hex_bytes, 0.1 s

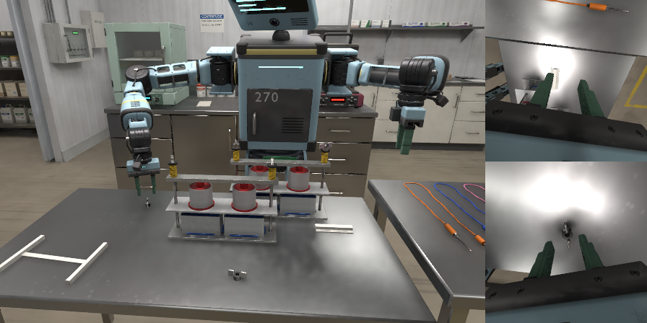R -361 523 1078, 0 100 0, -95 0 -31, 42. L 454 280 860, 0 100 0, -19 0 -98, 42. Base. Camera 587, 0 35 94, 100 0 0

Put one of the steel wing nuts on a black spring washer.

7F180581280180081E9EC8008008008008008009F5800800800
